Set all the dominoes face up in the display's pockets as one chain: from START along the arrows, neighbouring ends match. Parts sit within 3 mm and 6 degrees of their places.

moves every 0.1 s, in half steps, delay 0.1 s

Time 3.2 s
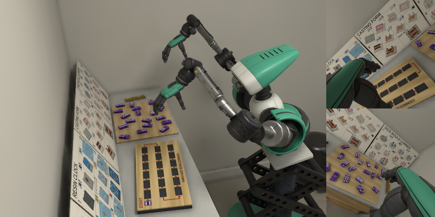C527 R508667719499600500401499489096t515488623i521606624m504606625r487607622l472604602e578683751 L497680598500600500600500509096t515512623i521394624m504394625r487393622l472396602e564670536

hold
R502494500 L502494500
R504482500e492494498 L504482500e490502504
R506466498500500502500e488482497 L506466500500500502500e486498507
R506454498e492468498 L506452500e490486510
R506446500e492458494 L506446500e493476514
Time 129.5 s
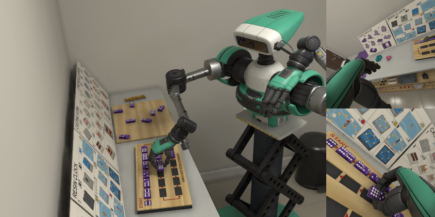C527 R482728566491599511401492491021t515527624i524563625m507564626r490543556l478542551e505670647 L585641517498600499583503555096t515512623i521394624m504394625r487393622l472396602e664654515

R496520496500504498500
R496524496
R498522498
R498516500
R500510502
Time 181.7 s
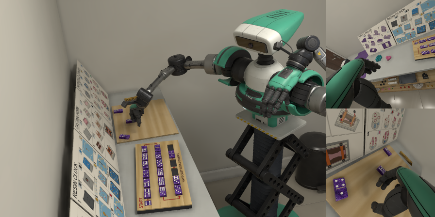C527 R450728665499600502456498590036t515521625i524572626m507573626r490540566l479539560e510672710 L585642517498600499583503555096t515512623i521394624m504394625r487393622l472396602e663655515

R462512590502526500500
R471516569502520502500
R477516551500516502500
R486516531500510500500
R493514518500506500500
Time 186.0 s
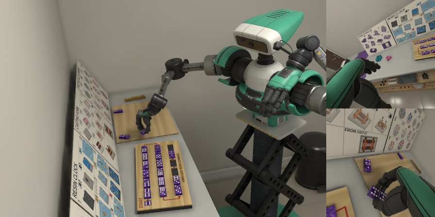C527 R464728637498600505428496569021t515528624i523564625m506565625r490543556l478542551e506674701 L585641517498600499583503555096t515512623i521394624m504394625r487393622l472396602e663654515

R554500384502462500500t501517495i499491498m499492497e482510425
R556500385502460500500e486508421
R556500385504460500500t501516495m500493497e490508417
R556498385504460498500i499492498m500493498e494504414
R556500385504460500500t502515496e498502410
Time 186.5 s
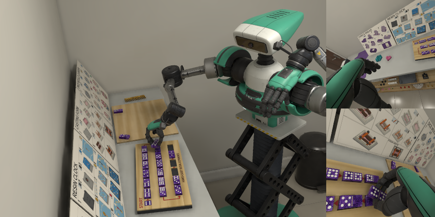C527 R478728607497600507408494539021t515528624i524564626m506565625r490543556l478542551e501677681 L585641517498600499583503555096t515512623i521394624m504394625r487393622l472396602e663654515

R556500385504460500500e504500410
R556498385504460502500e510500410
R553500392504464502500t501514496e516498415
R549508406504468502500e520502423
R538514424502472502500i499493498m500494498e519502441
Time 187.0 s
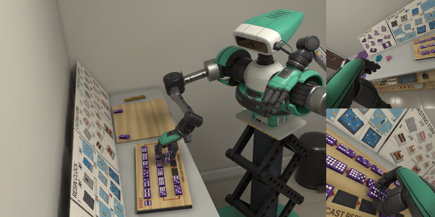C527 R491728579493599511400492507021t515528624i524564626m506565626r490543556l478542551e503677657 L585641517498600499583503555096t515512623i521394624m504394625r487393622l472396602e663655515

R529518441502478500500
R518518461500486500500t501513497
R511516477500492500500
R504512490
R502506496
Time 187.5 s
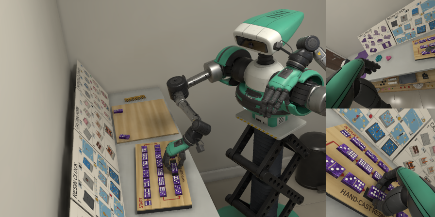C527 R497733567491599511401492492021t515528624i524564626m507565626r490543556l478542551e507678646 L585642517498600499583503555096t515512623i521394624m504394625r487393622l472396602e664654516

R500502500498500500500
hold
Rt501512497i499494498
Rm499495498
hold
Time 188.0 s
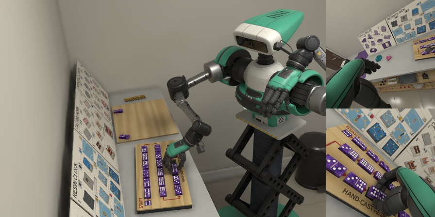C527 R497733566491599511401492492021t515528624i524564626m507565626r490543556l478542551e507679646 L585641517498600499583503555096t515512623i521394624m504394625r487393622l472396602e664654516

R500502502t501513497
R500504502500502502500t501514496i499493498m500494498
R500506502498502502500
R500506500
R500506500i499492498
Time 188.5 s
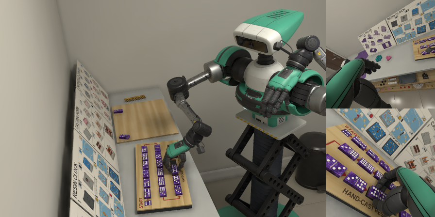C527 R497734567490599510401491493021t515528624i524564625m506565626r490543556l478542551e507679646 L585642517498600499583503555096t515512623i521394624m504394625r487393622l472396602e664654516

R502504498
R502504500498500498500
R500504502492500494500
R498504506486500491500
R498506506484500491500
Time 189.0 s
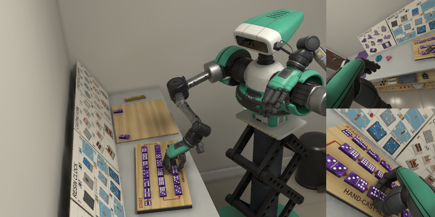C527 R497735566493600506400493493021t514529624i524564626m506565626r490543556l478542551e507680647 L585642517498600499583503555096t515512623i521394624m504394625r487393622l472396602e664654516

R498506504488500493500
hold
R500504502
R500504502500500500500
hold
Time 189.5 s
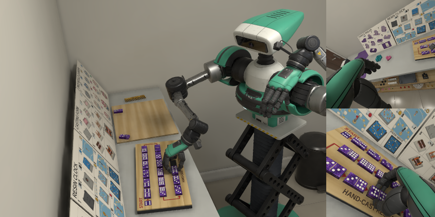C527 R497735567497600499400497493021t515529624i524564626m506565626r490543556l478542551e506681652 L585642517498600499583503555096t515512623i521394624m504394625r487393622l472396602e664654516

Rt501507499i499496499m500496499
R500502500t500501500i500499500m500499500
Rt500499500i500501500m500501500
R502502500t500498500i500502500m500502500
Rt500498500i500502500m500502500
Rt500497500i500503500m500503500
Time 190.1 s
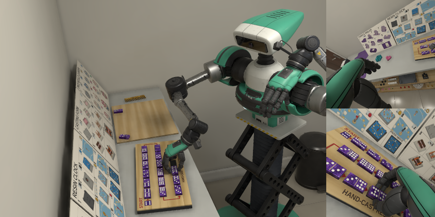C527 R497735567497600499400497493024t515527624i524566626m506567626r490543556l478542551e506681652 L585642517498600499583503555096t515512623i521394624m504394625r487393622l472396602e664654516

R500500502t500492500i500506499m500506499r500499504l500499503
R500496500t500491500m500505499
R500486500t500491500i500503500m500503499r500498507l501498506
R500470500t500497500l501499503
R496464508500502500500t500501500r500501503e492480506
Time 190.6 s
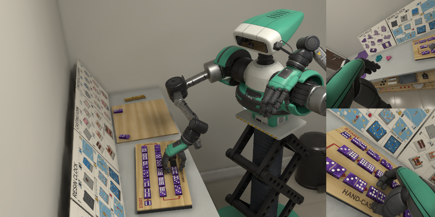C527 R497734567497600499400497493038t515519624i524573625m506573625r490541560l478540554e506681652 L585642517498600499583503555096t515512623i521394624m504394625r487393622l472396602e664654516

R489466521500506500500t500503500r500500502l500500502e489480515
R478478543500512500500r500500502e488488531
R467488562500518500500r500499503e488494549
R458498584500524500500r500499501l500500502e487498565
R449500600500528500500r500499501e488500578
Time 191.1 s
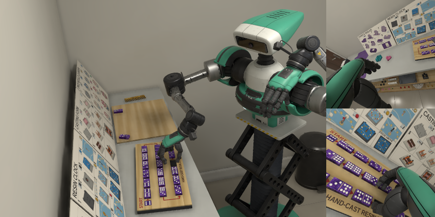C527 R493728575496600499400496501036t515521624i524572626m506573625r490541565l478540558e503678658 L585641517498600499583503555096t515512623i521394624m504394625r487393622l472396602e663654515

R445500607500530498500e490496586
R443500611502532498500
R443500611502532500500
R443500611502532500500
R443500611500532500500
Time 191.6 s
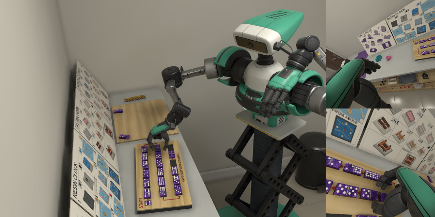C527 R479728602497600500404497527036t515521624i524572626m506573625r490540566l478540559e501677680 L585642517498600499583503555096t515512623i521394624m504394625r487393622l472396602e663655515

R443500611500532500500e514486577
R443500611502532500500e517482571
R443498611502532500500e519484565
R443500611502532500500e521488561
R443500611500532500500
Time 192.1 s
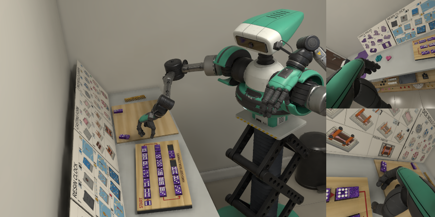C527 R464728631497600501415497553036t515521624i524572626m506573625r490540566l478540559e505674700 L585641517498600499583503555096t515512623i521394624m504394625r487393622l472396602e664654515

R441500611500532500500
R443500611500532500500
R443498611502532500500
R443498611502532500500
R441500611500532500500
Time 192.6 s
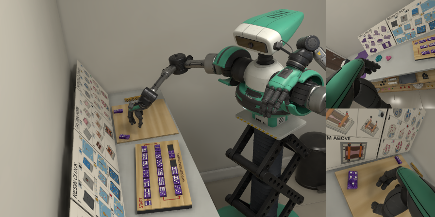C527 R450728660498600502434497575036t515521624i524572626m506573625r490540566l478540559e511672712 L585641517498600499583503555096t515512623i521394624m504394625r487393622l472396602e663654515

R441500611500532500500
R443500611502532502500e506490510
R443498611502532502500
R441496611500532502500
R443498611500532500500
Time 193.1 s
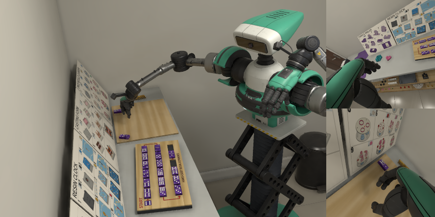C527 R435728689499600503458497591036t515521624i524572626m506573625r490540566l478540559e513670716 L585642517498600499583503555096t515512623i521394624m504394625r487393622l472396602e663655515

R445502603502530502500
R451508592502526502500
R460514574502520502500
R469518557502516502500
R478516537502510502500
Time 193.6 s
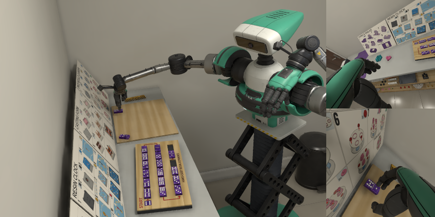C527 R422729714500600502481498598036t515521624i524572626m506573625r490540566l478540559e509672710 L585641517498600499583503555096t515512623i521394624m504394625r487393622l472396602e663655515

R487514521502506502500
R494510510
R498508502
R498504498500500500500
hold
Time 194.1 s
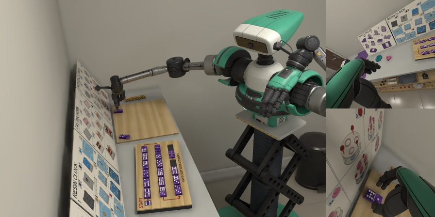C527 R419733720499600503487497599036t515521624i524572626m506573625r490540566l478540559e507674705 L585641517498600499583503555096t515512623i521394624m504394625r487393622l472396602e663655515

hold
hold
hold
R504510502500502500500
R506520502
R506524500
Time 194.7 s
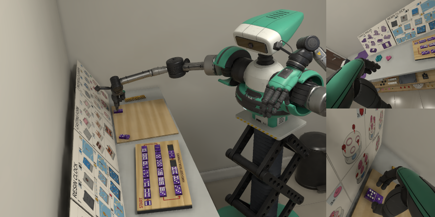C527 R419734720499600503487497599036t515521624i524572626m506573625r490540566l478540559e507674704 L585641517498600499583503555096t515512623i521394624m504394625r487393622l472396602e663655515

R502522500
R500516500
R500510500
hold
hold
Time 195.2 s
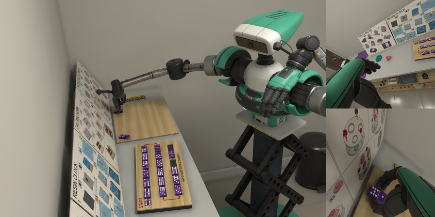C527 R420739720500600503488497599036t515521624i524572626m506573625r490540566l478540559e507676703 L585641517498600499583503555096t515512623i521394624m504394625r487393622l472396602e663655515

hold
Rt500505500i500494499m500495500
Rt500510500i500494500m500490500
Rm500495500
Rt500503500i500496500m500495500
Rt500504499m500497499
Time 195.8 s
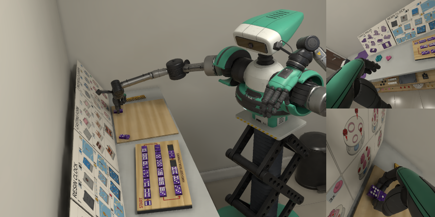C527 R420739720499600503488497599024t515528624i524567626m506567625r490540566l478540559e507676703 L585641517498600499583503555096t515512623i521394624m504394625r487393622l472396602e663655515

Rt501516495i499491497m499490496r500501498l501500498
Rt503529489i498487496m499486494r500500497
Ri498487496m499486494l501500497
R500490500t503528489i498487495r500500497
R500476500t503526490i498486496r500500497l500500498
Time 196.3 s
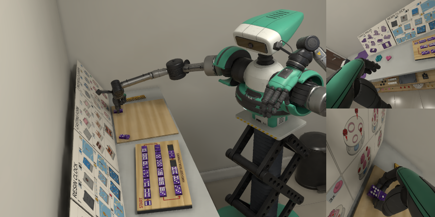C527 R420739720500600503488497599020t515530624i524565625m506565625r490540563l479540557e507676703 L585641517498600499583503555096t515512623i521394624m504394625r487393622l472396602e663655515

R504464492500498500500t503525491i498487496r500500497l500500498e503480516
R513464479500494500500t502523491i499488496m500487495r500500497l500501498e511478529
R524468459500488500500t502522493i499489497m500488496r500500497l500501498e516480539
R537474440500482498500t502521493m500489496l500501498
R548480420500474498500t502520493i498490497r499501498l500501498
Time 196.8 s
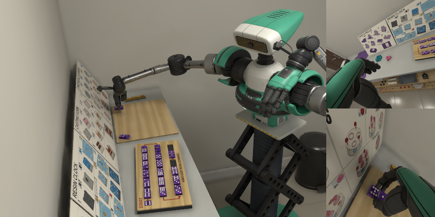C527 R423731714499600503482497598020t515529624i524565625m507565625r491540559l479541554e509672709 L585641517498600499583503555096t515512623i521394624m504394625r487393622l472396602e663654515

R557486403500468498500t502519494i498491497m499490496l500501498
R561492393498466498500t501518494r500501499
R561496389498466498500t501517495r500501499
R561500389500464496500i499491498
R561502389500464496500t501518494r500501499
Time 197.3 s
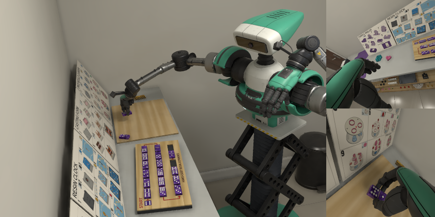C527 R437728688498600504455496589021t515529624i523565625m506565625r490541557l478542551e514670718 L585641517498600499583503555096t515512623i521394624m504394625r487393622l472396602e663655515

R563502389500464496500
R563500389500464498500e487500481
R561500391502466498500t501519494i499491497r499501499
R561500389502466498500
R561500391502464498500
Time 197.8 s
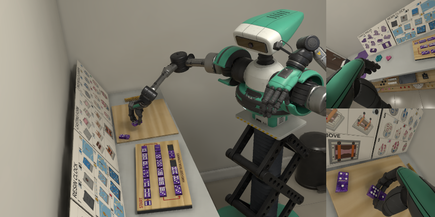C527 R452728660498600505430495571020t515529624i523565625m506565625r490542556l478542551e512671715 L585641517498600499583503555096t515512623i521394624m504394625r487393622l472396602e663654515

R561500391502464498500
R561500391502466498500e474510449
R561500391502466498500e473508441
R561498391502464498500e475508435
R561500391502464498500e477512429
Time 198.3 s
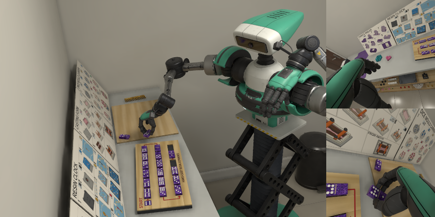C527 R468728632497600507411494546020t515529624i523565625m506565625r490543556l478542551e506674703 L585642517498600499583503555096t515512623i521394624m504394625r487393622l472396602e663654515

R561500391504464500500e480512423
R561500393504466500500e482510417
R561498391504466502500
R561498391504466502500
R559502397504466500500
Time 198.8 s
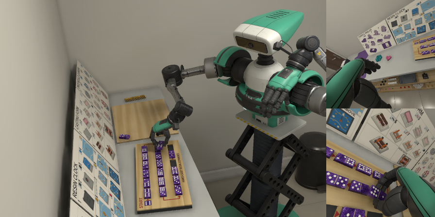C527 R484728604494599510402493516020t515529624i523565625m506565625r489543556l478542551e501677682 L585642517498600499583503555096t515512623i521394624m504394625r487393622l472396602e663655515

R550508410502470500500e504504426
R542514428502476502500e505502440
R533516446500482502500
R522518463500488500500
R513516479500492500500
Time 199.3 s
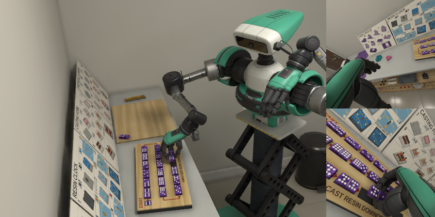C527 R495731584491599511401492494020t515529624i523565625m506565625r489543556l478542551e502679663 L585642517498600499583503555096t515512623i521394624m504394625r487393622l472396602e663655515

R506512490
R502506496
R500502500
hold
hold
hold
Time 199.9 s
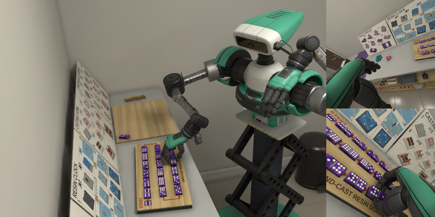C527 R496733582491599511401492492020t515529624i523565625m506565625r489543556l478542551e503680661 L585641517498600499583503555096t515512623i521394624m504394625r487393622l472396602e663655515

R500502502500498502500
R498504502500496502500
R498506502
R500506502
R502506500
R502504498498500500500
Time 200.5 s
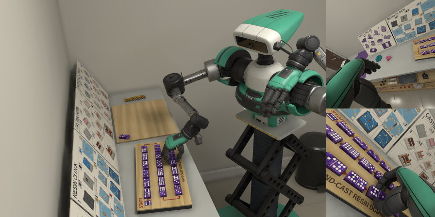C527 R496734582490599511401491490020t515529624i523565625m506565625r489543556l478542551e503681662 L585641517498600499583503555096t515512623i521394624m504394625r487393622l472396602e663655515

R502502500494500496500
R500502504488500493500t501520494m500489496r500501500
R498504506484500491500
R498504506484500491500
hold
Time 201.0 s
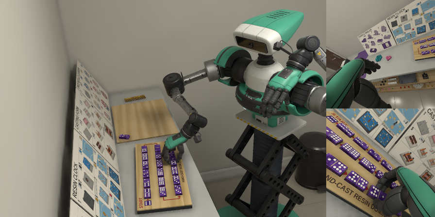C527 R496735582493600503401494490020t514529624i523565625m506565625r490543556l478542551e502682665 L585642517498600499583503555096t515512623i521394624m504394625r487393622l472396602e663655515

hold
hold
R500502500500500500500t501515496i499493498m499492497
Rt501505499i500498500m500497499
Rt500499500i500501500m500501500
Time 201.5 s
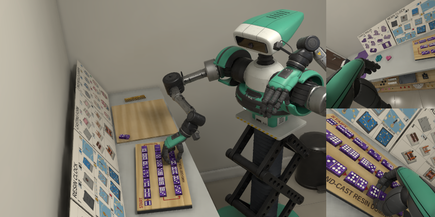C527 R496735583496600499401496490020t514529624i523565625m506565625r490543556l478542551e502682668 L585642517498600499583503555096t515512623i521394624m504394625r487393622l472396602e663655515

Rt500499500i500501500
Rt500498500i500502500m500501500
R500500500t500497500i500502500m500502500
R500498500t500493500i500505499m500506499r500499501l500499501
R500492500t500492500i500505499m500506499r500500503l500498504
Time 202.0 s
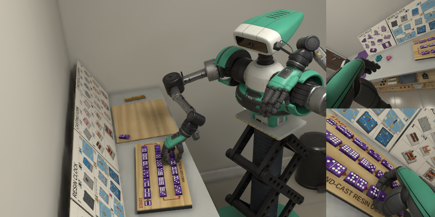C527 R496735583496600499401496490025t514528624i524568626m506568626r490543556l478542551e502682668 L585642517498600499583503555096t515512623i521394624m504394625r487393622l472396602e663655515

R500478500t501493501i500503500m500504500r500499504l500499503
R498466502t501498500m500501500r500499503l501498503e496480504
R489466511500494500500r500497504l501499504
R479474525500486500500r500498504l501499504
R462486542500478498500t500501500
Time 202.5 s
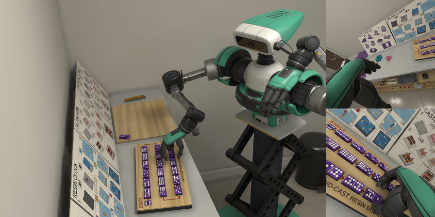C527 R495730583496600499401496489037t515520624i524572625m507573625r490541561l478539556e502679669 L585641517498600499583503555096t515512623i521394624m504394625r487393622l472396602e664654516

R447494557500470498500r500500502
R432500573500462498500r500500502l500500501
R424500582498456498500r500500502
R420500588498454500500e534472626
R418500588498454500500e539470608
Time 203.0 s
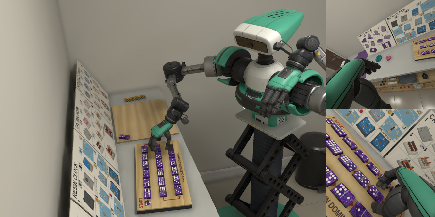C527 R481728599497600499408497461036t515521624i524572625m506573625r490540565l478539559e503675694 L585642517498600499583503555096t515512623i521394624m504394625r487393622l472396602e664654516

R418500588500454498500
R418500586500454498500
R416498586498454500500
R416498588498454500500
R414498590500452500500
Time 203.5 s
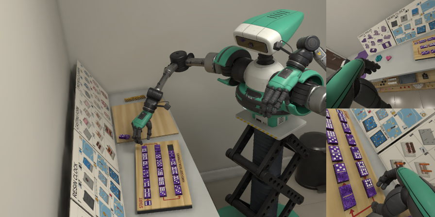C527 R460728621498600498431497427036t515521624i524572625m506573625r490540566l478539559e513669716 L585641517498600499583503555096t515512623i521394624m504394625r487393622l472396602e663654515

R418500586500454500500
R426506577500458500500
R439514565500462502500
R452518550498470502500
R464516536498478502500
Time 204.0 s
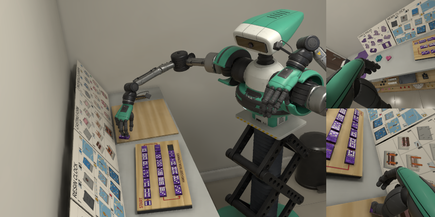C527 R440729642499600498463498407036t515521624i524572625m506573625r490540566l478539559e513670716 L585641517498600499583503555096t515512623i521394624m504394625r487393622l472396602e663654515

R479516523500486500500
R489514513502492500500
R496510506
R498504502
hold
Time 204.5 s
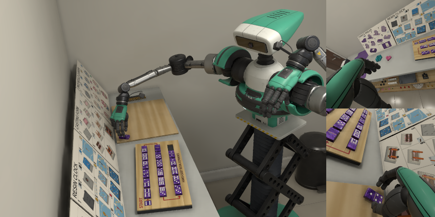C527 R435733648499600497474497403036t515521624i524572625m506573625r490540566l478539559e511673712 L585641517498600499583503555096t515512623i521394624m504394625r487393622l472396602e663654515

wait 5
R502498500
hold
hold
R500500500
R500502500
R500508500e498494498
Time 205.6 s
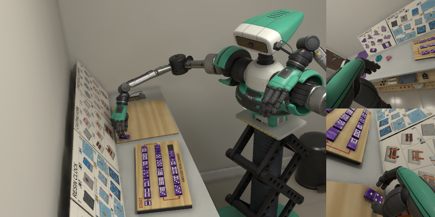C527 R435733648499600497474497403036t515521624i524572625m506573625r490540566l478539559e511673712 L585641517498600499583503555096t515512623i521394624m504394625r487393622l472396602e663654515

R498514502
R498518502
R500522500
R500516500
R500510500
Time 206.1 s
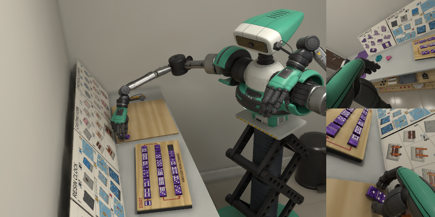C527 R435738648499600497474497403036t515521624i524572625m506573625r490540566l478539559e510673711 L585642517498600499583503555096t515512623i521394624m504394625r487393622l472396602e664654516

hold
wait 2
Rt500505500i500495500m500495500
Rt500510500m500490500
Rt500506500i500495500m500494500
Ri500495500m500495500
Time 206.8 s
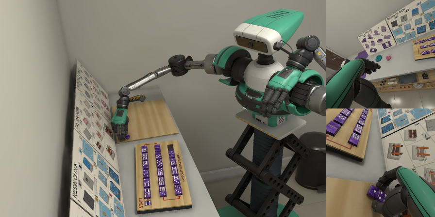C527 R435738648499600497474497403028t515525624i524569625m507568625r490540566l478539559e510674711 L585641517498600499583503555096t515512623i521394624m504394625r487393622l472396602e664654516

Rt500498500i500495500m500501500
Rt501511497i499495499m499494498r500500499
Rt502525492i498491497m499489496r500500497l501501498
Rt504533487i498487495m499485494
R502492500t503530488r500500497l501501497
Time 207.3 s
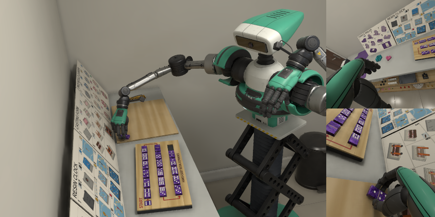C527 R435738648499600497474497403021t515529624i523565625m506565625r490540565l478539559e510674711 L585641517498600499583503555096t515512623i521394624m504394625r487393622l472396602e664654516

R502476500t502528489i499486495m500485494r500500497
R506464496500504500500t502526490m500486494l501500498
R521462489500512500500t502525491i498487496r500500497l500500498
R541468478500524500500t502523492i498489497m499488495l500500498
R562470465500536500500t502521493i498490497r500501497l500500498
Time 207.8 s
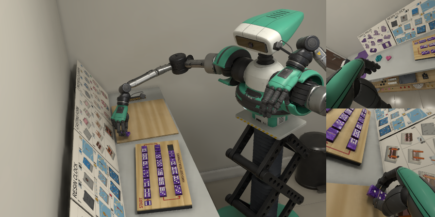C527 R436733647499600497471497404020t515530624i524565625m507565625r490540561l479540555e512672714 L585642517498600499583503555096t515512623i521394624m504394625r487393622l472396602e664654516

R578478456500546500500t501520494i499490497m499489496l500501498
R587488450500550502500t501519494i499491497r500501498l500501498
R591496448500552502500m499490496r500501498l500501498
R593498446502552502500t501518494
R593500444502554502500i499492498r500501499l500501499
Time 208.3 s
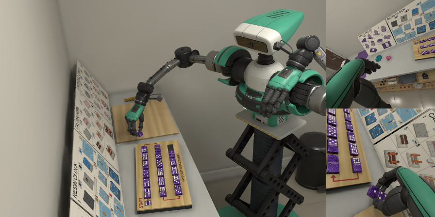C527 R455728636496600499437497423020t515529624i523565625m506565625r490541557l478541552e519667724 L585641517498600499583503555096t515512623i521394624m504394625r487393622l472396602e664654516

R595500443504558504500
R601500439506562506500t501520494i499491498r499502499e453518438
R599500441506562508500e442526413
R587504446508556508500e439526393
R570510455508544506500e451528395
